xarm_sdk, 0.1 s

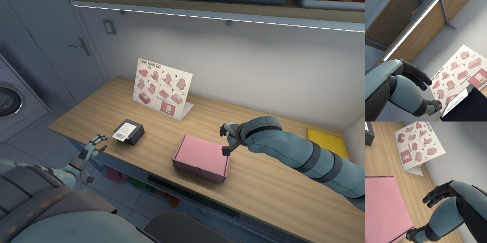R 419 45 1068, 6 4 -100, 81 58 7, 53, tips 13 5 104, 17 71 105, 4 72 105. L 270 555 924, 87 2 -50, -50 -2 -87, 31, tips 13 -18 105, 18 -61 105, 3 -61 105. Base. Head 27 46. Camera 74 38 1503, 61 32 -73, 45 -89 -1
right.set_servo_cartesian([418.8, 45.0, 1068.4, 176.2, 0.2, 125.7])
right.set_gripper_position(563)
right.move_thumb(12.5, 5.4, 104.3)
right.move_index(17.4, 71.1, 105.0)
right.move_middle(3.7, 71.7, 105.2)
left.set_servo_cartesian([269.7, 555.0, 923.9, -119.8, -0.3, -88.3])
left.set_gripper_position(323)
left.move_thumb(12.6, -17.6, 104.5)
left.move_index(17.9, -60.8, 105.4)
left.move_middle(3.4, -60.7, 105.0)
base.move(0.0, 0.0, 0.0)
head.move(26.9, 45.6)

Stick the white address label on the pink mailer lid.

right.set_servo_cartesian([419.1, 45.9, 1067.8, 176.1, 0.2, 125.8])
right.set_gripper_position(423)
right.move_thumb(12.5, 11.4, 104.3)
right.move_index(17.4, 65.1, 105.0)
right.move_middle(3.7, 66.7, 105.2)
left.set_servo_cartesian([292.2, 555.9, 889.8, -120.1, -0.3, -87.7])
left.set_gripper_position(320)
left.move_thumb(12.7, -17.0, 104.5)
left.move_index(17.9, -61.4, 105.4)
left.move_middle(3.3, -61.1, 105.0)
base.move(0.0, 0.1, 0.0)
